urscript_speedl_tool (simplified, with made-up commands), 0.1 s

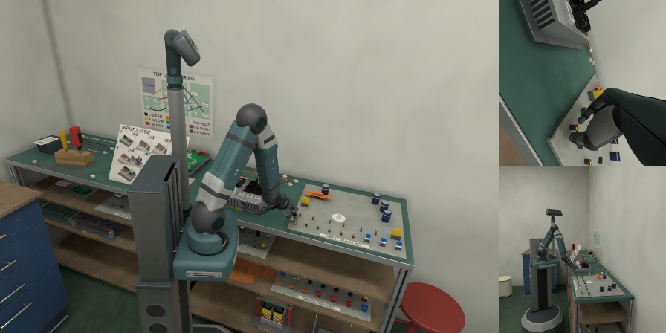R 233 835 1143, 50 86 -8, 27 -7 96, 9, tips 15 30 125, 16 63 125, 6 43 74. Base. Camera 867, 2 45 89, 100 -4 0

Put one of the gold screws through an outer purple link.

speedl(in_tool([0.000, 0.000, 0.000, 0.00, 0.00, 0.00]), a=5)
rq_move(232)
set_thumb([0.000, 0.000, 0.000])
set_index([0.000, 0.000, 0.000])
set_middle([0.000, 0.000, 0.000])
set_base([0.000, 0.000, 0.00])
